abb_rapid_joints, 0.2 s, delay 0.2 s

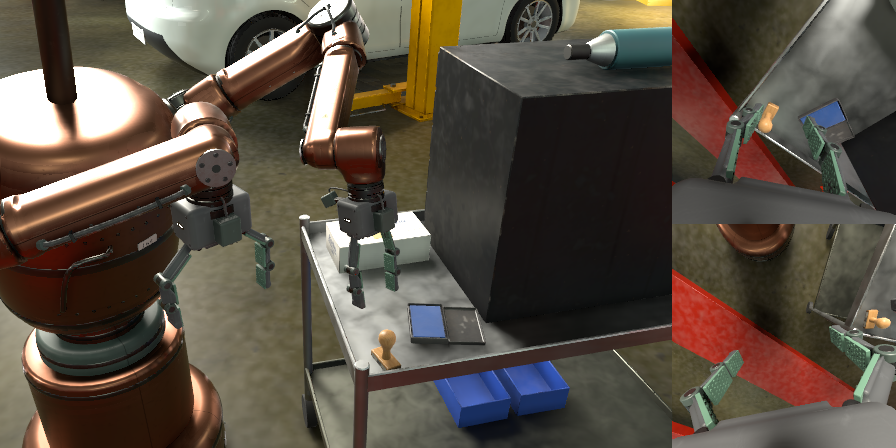R joints 108 37 -61 81 -84 105 -111, 595 24 225, 0 0 -100, 0 100 0, 138. L joints -37 134 48 120 104 -57 54, 612 329 122, 17 0 -98, 0 100 0, 72. Torso joints 169. Camera 1259 -316 775, -66 56 -49, 65 76 0
T_ROB_R: MoveAbsJ [108.1,37.0,-61.3,80.9,-84.3,104.8,-111.3], vmax, fine, tool0;
T_ROB_R: g_MoveTo 138.0;
T_ROB_L: MoveAbsJ [-36.7,134.5,48.3,119.7,103.9,-57.4,54.2], vmax, fine, tool0;
T_ROB_L: g_MoveTo 71.9;
Set_torso [168.6];

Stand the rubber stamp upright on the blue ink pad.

T_ROB_R: MoveAbsJ [108.0,37.1,-61.3,81.0,-84.3,104.8,-111.3], vmax, fine, tool0;
T_ROB_L: MoveAbsJ [-39.6,137.9,50.1,114.7,106.8,-55.7,43.8], vmax, fine, tool0;
